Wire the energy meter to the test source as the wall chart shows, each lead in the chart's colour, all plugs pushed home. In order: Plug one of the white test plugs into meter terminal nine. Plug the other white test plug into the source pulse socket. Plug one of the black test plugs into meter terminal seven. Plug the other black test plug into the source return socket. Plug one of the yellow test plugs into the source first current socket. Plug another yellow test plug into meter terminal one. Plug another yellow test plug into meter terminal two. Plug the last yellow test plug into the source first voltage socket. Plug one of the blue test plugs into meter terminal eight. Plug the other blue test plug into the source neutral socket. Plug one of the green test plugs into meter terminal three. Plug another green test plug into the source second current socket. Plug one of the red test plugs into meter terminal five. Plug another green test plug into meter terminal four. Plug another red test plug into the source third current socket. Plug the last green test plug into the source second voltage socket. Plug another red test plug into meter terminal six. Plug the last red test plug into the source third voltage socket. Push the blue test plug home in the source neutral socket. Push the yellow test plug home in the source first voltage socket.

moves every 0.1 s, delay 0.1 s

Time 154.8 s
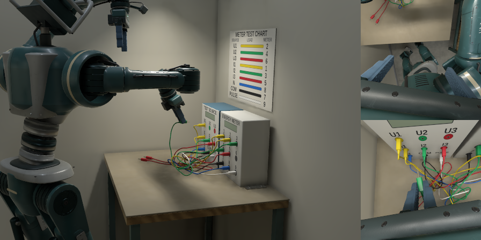C511 R509586682545587519540500408011e507533597 L449508626505599486501486401110e384470672

R540518510500509500500
R527515507
R516510504
R506506502
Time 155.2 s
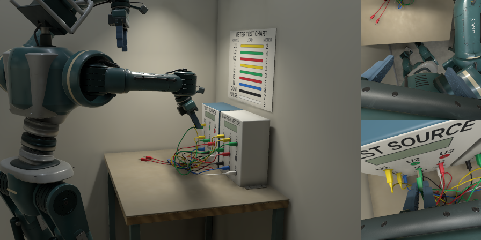C511 R524592685547587512526500403011e504537603 L449508626505599486501486401110e384470672

hold
hold
hold
R501499502500501500500
R503499503
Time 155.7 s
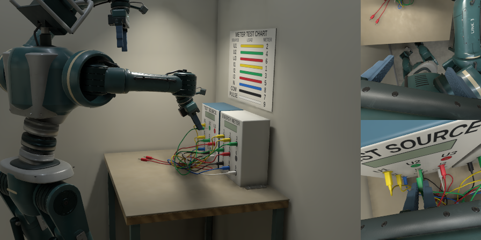C511 R525593685547587513526500404011e504538603 L449508626505599486501486401110e384470672

R505499503501501499500
R508500502e500496501
R510500502500500500500
R511500503
